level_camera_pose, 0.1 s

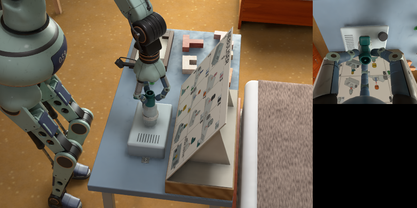R -30 1055 1129, -1 100 1, 65 0 76, 33, tips 0 -24 145, 22 12 145, -21 11 145. Base. Camera 1237, -1 69 72, 100 1 0
R493764532499600501565500576033t500500500i500500500m500500500 B500500500

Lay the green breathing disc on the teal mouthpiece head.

R493760532499600501565500576036t500499501i500500502m499501501
